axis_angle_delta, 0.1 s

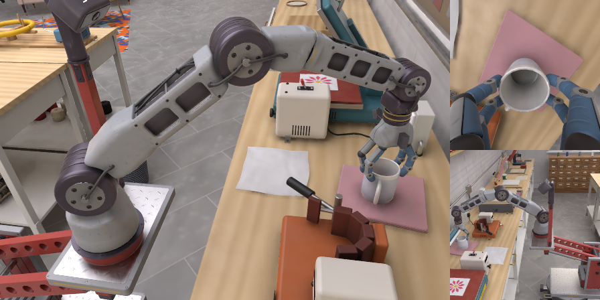R 966 244 97, 1 0 -100, 94 34 1, 69, tips 19 -43 146, 18 41 146, -18 39 146, -18 -41 146. Base. Camera 733 -533 693, -19 80 -58, 98 19 -6

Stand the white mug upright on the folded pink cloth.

position: 0.0 0.0 -0.1; gripper: 7.0; thumb: 0.0 -0.2 0.0; index: 0.0 0.1 0.1; middle: 0.0 0.1 0.0; ring: 0.0 -0.1 0.0
